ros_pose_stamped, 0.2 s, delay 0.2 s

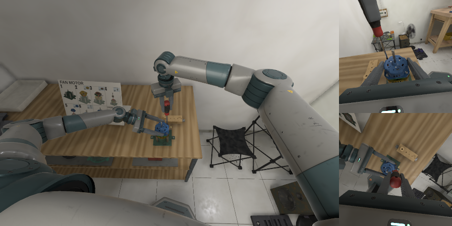R 569 167 1115, 0 0 -100, 62 -79 0, 31. L 531 188 973, 23 -85 -47, -97 -26 0, 83. Base. Head 16 51. Camera 130 25 1643, 61 18 -78, 28 -96 0
right_pose: {position: {x: 0.5691, y: 0.1672, z: 1.1149}, orientation: {x: 0.945, y: 0.327, z: 0.000, w: 0.001}}
right_gripper: {position: 0.0311}
left_pose: {position: {x: 0.5311, y: 0.1883, z: 0.9728}, orientation: {x: 0.678, y: -0.523, z: 0.410, w: 0.313}}
left_gripper: {position: 0.0825}
base: {forward: 0.0000, left: 0.0000, turn_left: 0.000}
head: {pan: 0.283, tilt: 0.883}

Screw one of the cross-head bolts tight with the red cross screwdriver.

right_pose: {position: {x: 0.5679, y: 0.1676, z: 1.1143}, orientation: {x: 0.622, y: 0.783, z: -0.001, w: 0.000}}
right_gripper: {position: 0.0001}
left_pose: {position: {x: 0.5310, y: 0.1884, z: 0.9727}, orientation: {x: 0.679, y: -0.523, z: 0.409, w: 0.313}}
left_gripper: {position: 0.0725}
head: {pan: 0.285, tilt: 0.883}
